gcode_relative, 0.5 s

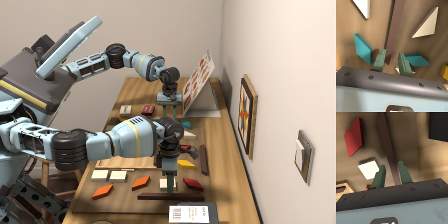R 611 -334 880, 1 0 -100, -6 -100 0, 32. L 618 230 879, -1 0 -100, -100 5 1, 32. Base. Camera 594 -1408 1600, 1 92 -39, 100 -1 -1

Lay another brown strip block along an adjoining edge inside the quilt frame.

T1 G91 G1 X0.5 Y-0.5 Z-26.8
